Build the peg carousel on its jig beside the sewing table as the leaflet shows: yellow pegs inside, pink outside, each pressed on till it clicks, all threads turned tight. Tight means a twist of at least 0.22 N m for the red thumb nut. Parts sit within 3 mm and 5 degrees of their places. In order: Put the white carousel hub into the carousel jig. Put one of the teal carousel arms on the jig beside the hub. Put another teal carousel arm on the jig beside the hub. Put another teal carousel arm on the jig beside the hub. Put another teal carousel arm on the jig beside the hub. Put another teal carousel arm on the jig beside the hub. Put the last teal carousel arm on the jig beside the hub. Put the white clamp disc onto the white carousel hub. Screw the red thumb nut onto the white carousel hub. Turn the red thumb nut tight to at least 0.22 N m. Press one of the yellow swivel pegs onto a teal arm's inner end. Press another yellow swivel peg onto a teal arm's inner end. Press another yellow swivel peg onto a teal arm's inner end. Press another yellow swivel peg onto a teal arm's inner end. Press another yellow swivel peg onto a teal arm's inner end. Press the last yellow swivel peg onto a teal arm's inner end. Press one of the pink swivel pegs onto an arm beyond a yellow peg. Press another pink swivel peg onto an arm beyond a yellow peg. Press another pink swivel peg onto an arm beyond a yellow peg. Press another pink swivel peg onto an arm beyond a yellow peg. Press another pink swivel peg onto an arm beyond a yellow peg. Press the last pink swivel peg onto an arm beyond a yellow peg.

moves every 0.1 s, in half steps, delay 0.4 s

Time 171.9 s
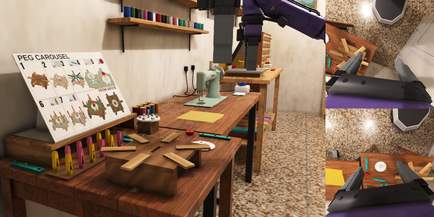C512 R570519481500600500481500402094e646499475 L528508378500600500481500402094e546457296

hold
B500500497
B500500491
B500500481
R502500501 B500500470
B500500461
R504500501 L503500503 B500500453
B500500445
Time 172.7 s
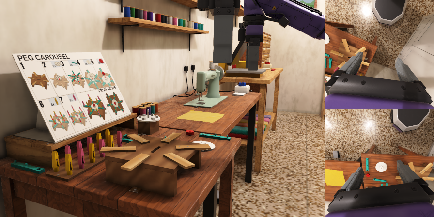C512 R572519482500600500479500402094e647499474 L529508380500600500479500402094e546457297

B501500438
R503500500 B501500432
R502500501 B500500427
B500500423
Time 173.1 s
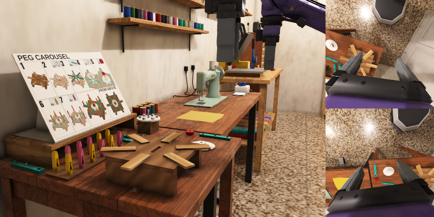C512 R590519488500600500468500405094e662499471 L534508392500600500467500405094e541457306

L503498500 B500500420
B501500419
B501500418
B500500419
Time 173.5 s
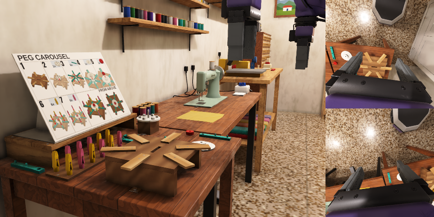C512 R616519492500600500451500413094e687499462 L544508408500600500451500413094e536457325

B500500420
B500500424
B500500428
B500500433
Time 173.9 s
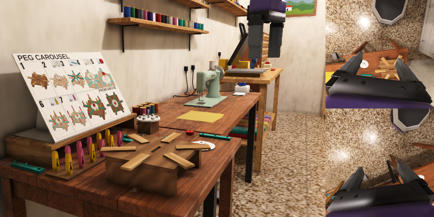C512 R657519490500600500429500429094e714499444 L565508428500600500429500429094e534457347

B501500439
B501500447
L497500500 B500500455
R497500500 B500500463
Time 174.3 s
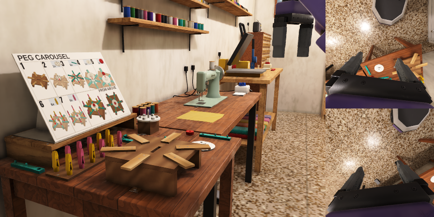C512 R690519480500600500415500447094e735499422 L586508440500600500415500447094e538457369

B500500472
B500500482
R496500502 L496500499 B500500492
L496500499 B504500499
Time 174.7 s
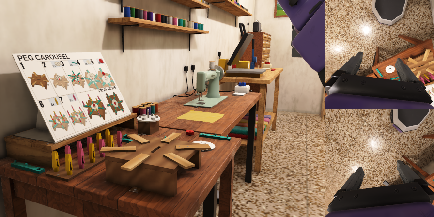C512 R710519469500600500408500460094e746499403 L602508446500600500408500460094e543457383

B512500501
B523500502
B534500502
B543500502
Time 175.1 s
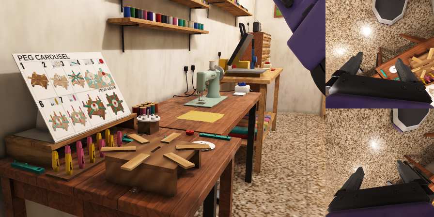C512 R715519465500600500406500465094e750499396 L606508446500600500406500465094e546457388

B550500502
B557500502
B563500502
B566500502
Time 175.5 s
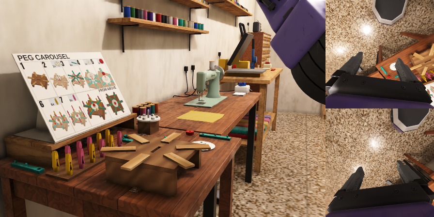C512 R711519475500600501407500464094e746499406 L602508456500600501407500464094e542457396

B568500503
B568500503
B567500502
B563500502
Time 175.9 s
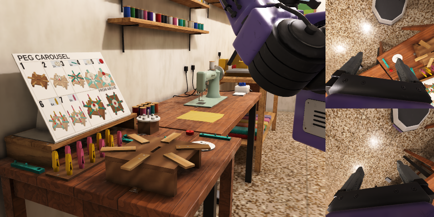C512 R701519500500600500407500464094e737499429 L592508480500600500407500464094e533457418

B558500502
B552500502
B545500502
B536500502
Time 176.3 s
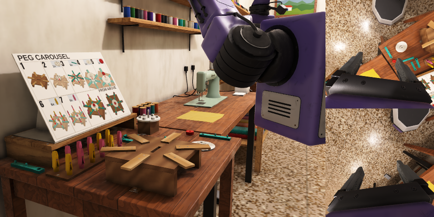C512 R689519528500600500407500463094e726499457 L581508507500600500407500463094e522457445

B526500501
B515500500
B505500501
B500500507
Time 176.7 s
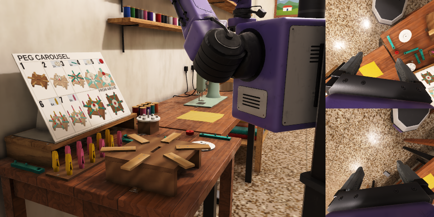C512 R681519548500600500407500463094e718499478 L572508528500600500407500463094e514457466

B499500518
B500500530
R493500505 L495502503 B500500541
B500500550
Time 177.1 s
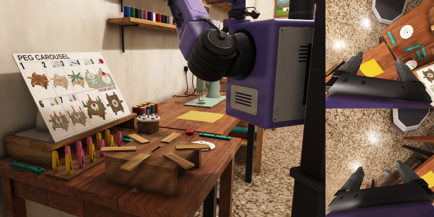C512 R678519554500600500407500462094e715499486 L570508533500600500407500462094e511457472

B500500559
B500500566
R498498499 L498500499 B500500572
B500500576
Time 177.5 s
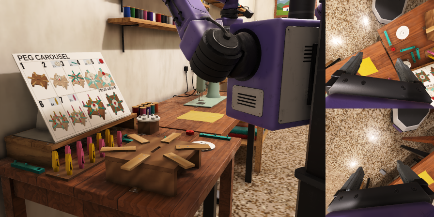C512 R665519561500600500412500453094e710499495 L560508529500600500412500453094e508457465

R497500500 L496500499 B500500579
B500500579
B500500578
B500500576
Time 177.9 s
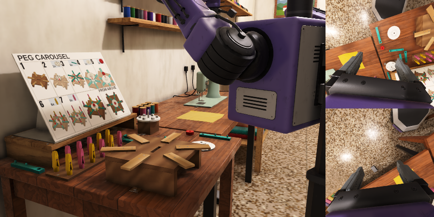C512 R637519573500600500423500436094e695499517 L540508520500600500423500437094e502457448

B500500572
B500500566
L502500501 B500500558
B500500549
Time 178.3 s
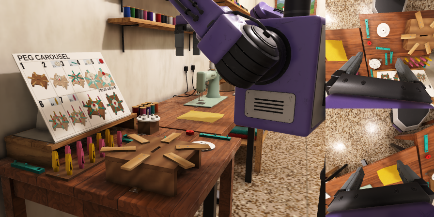C512 R602519579500600500440500420094e671499538 L520508505500600500440500420094e500457426

B500500539
R503500500 B500500529
B500500518
R504498501 L502500501
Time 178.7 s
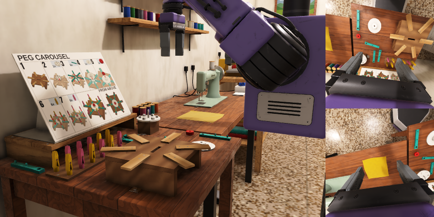C512 R573519578500600500456500410094e648499551 L507508489500600500456500410094e503457407

L503500503
hold
hold
hold
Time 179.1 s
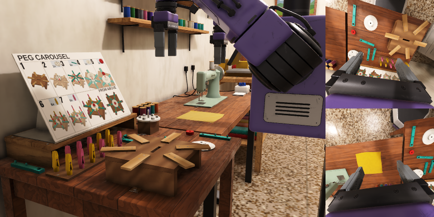C512 R562519576500600500463500407094e636499555 L502508483500600500463500407094e505457399

hold
R478494489500494500500 L494494476500488500500
R459488480500486500500 L490488454500478500500
R452488477500484500500 L486488449500476500500
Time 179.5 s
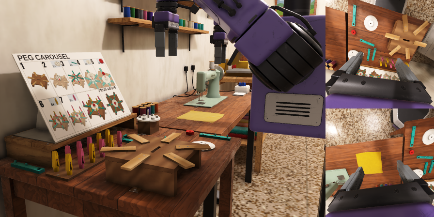C512 R563519576500600500463500407094e636499555 L503508483500600500463500407094e505457399

R457492479500488500500 L487492454500482500500
R466496484500490500500 L490496465500486500500
R471500488500492500500 L494498474500488500500
R472500489500492500500 L495500475498488499500
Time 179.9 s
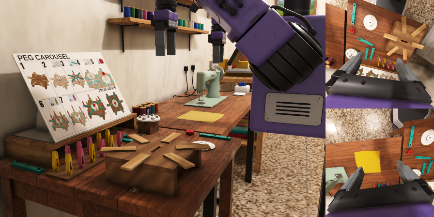C512 R559518574500600500467500406094e634499557 L502507479500600500470500405094e505457396

R471500485500492500500 L492500472498488499500
R471498485500490500500 L491498471500488500500
R463498481500488500500 L490498465500486500500
R437500472500482500500e442500516 L487498444500476500500e498498477
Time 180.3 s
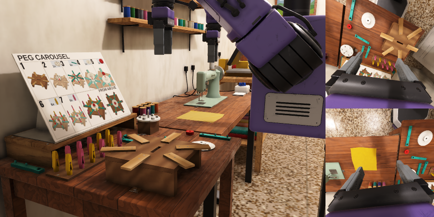C512 R553517572500600500473500404094e627501560 L500506473500600501478500402094e503456389

R409506458500474500500e419490517 L480498419500464500500e499498422
R384514447500466500500e402480516 L474500401500456500500
R372522440503460500500e397476512 L471504390500454500500
R380542443503462500500 L469506389500454500500
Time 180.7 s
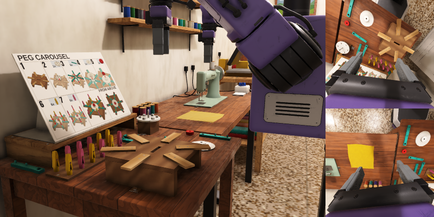C512 R547517569500600500479500402094e622503562 L499506468500600500486500401094e503456385

R390558450502462501500 L472508391498452499500
R399574455500464503500 L475510394498452499500
R405584457500464503500 L474514396498452499500
R408590457500464503500 L473518394497452500500
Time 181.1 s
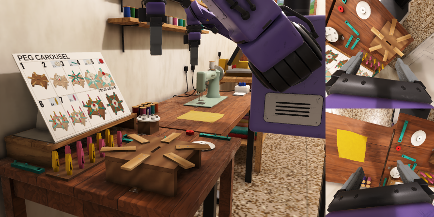C512 R532519562501600499495499400094e607501565 L495506454500600500507501400094e503456370

R409594458499462502500e424554484 L473520394497452500500
R409596458499462502500e420558479 L473524394497452500500
R413596459499464502500e424562474 L474526396498454499500
R418592461500466503500 L474526396498454499500
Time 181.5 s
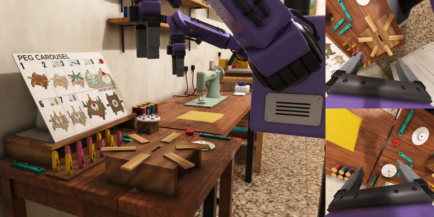C512 R514530554501600500516500401094e592503565 L490508436500600501535501406094e505460353

R424586463500468503500 L474526396499454502500
R432578468500470503500 L474526396499452502500e527574426
R444570473499476502500 L474528398497454500500e521586433
R459560480499482502500 L476530405498456499500e519586445
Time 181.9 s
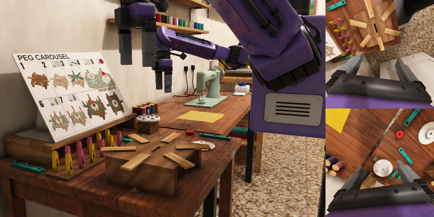C512 R497548546501600500539500408094e578511561 L485512416500600501562500421094e509467338

R471548488499488502500 L477530417498462499500e522572456
R484530494 L484528433497470500500e520558467
R494516498 L489526451497480500500
L494518471
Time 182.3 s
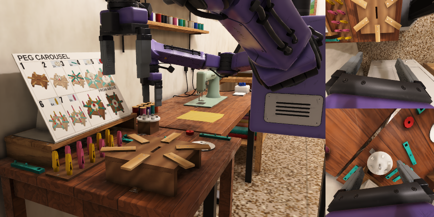C512 R486560541501600500554500416094e568519556 L481517398500600501581501441094e514479325

hold
hold
hold
R500502500
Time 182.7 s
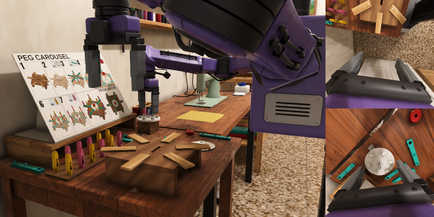C512 R483565540500600500557500418094e565522554 L478522388500600501589500455094e517491318

R500516500
R500532500e504522495
R500538500
R498534499
R498522499
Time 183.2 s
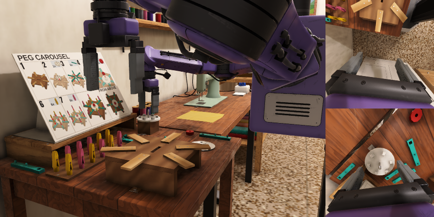C512 R483566540500600500557500418094e565522554 L478522387500600500590500456094e518492317

R500512500502500501460
R500506500500500503460 L500500500
R500504500499500502460
R500504500500500500490
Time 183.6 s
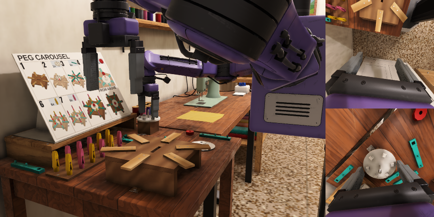C512 R483571540500600500557500418094e565525553 L477522387500600500590500456094e518492317

R500504500500500500490
R500504500500500500490
hold
R500494500
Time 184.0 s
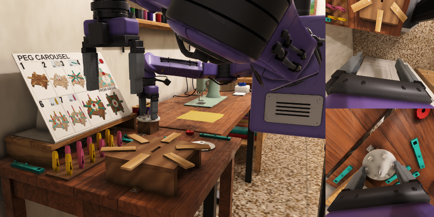C512 R483572540499600500557500418081e565526553 L478522386500600500590500456094e518492317

R500484500
R500462500
R500442500
R500424500e493466505
R501416496e492464503
R506424468e489468501
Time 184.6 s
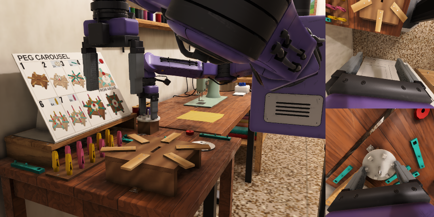C512 R483572540500600500557500418081e565526553 L477522387500600500590500456094e518492317

R508440436e484470497
R513456400e482478493
R515466378
R517472364
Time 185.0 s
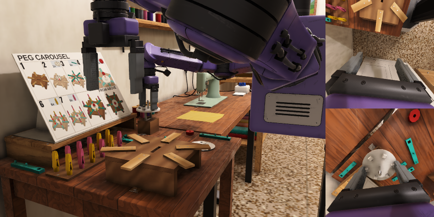C512 R483561540499600500557500418081e564520554 L477522387500600500590500456094e518492317

R519476363e460474476
R518476360e457478470
R518478360e454480465
R518478360e450474460
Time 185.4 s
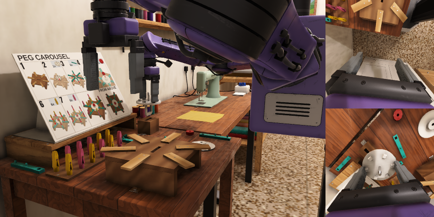C512 R484552526499600500557501418081e562516553 L477522387500600500590500456094e518492317

R520482361e444476449
R518484360e443476443 Le501500498
R518490360e443478437
R519496363e444482430
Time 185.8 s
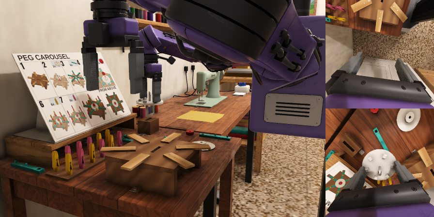C512 R487548502499600500557500418081e555512549 L477522387500600500590500456094e518492317

R517502364e446488424
R518510373e451494423
R516516381e458500426
R515518394e464502429
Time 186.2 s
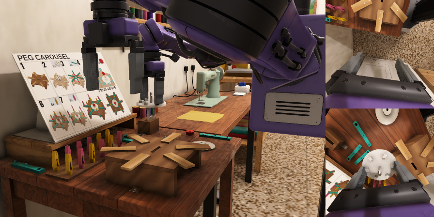C512 R490545478500600500557500418081e545507539 L477522387500600500590500456094e518492317

R512520407e468504436
R510520421e478508443
R508520436e481508449
R505520451e487510463
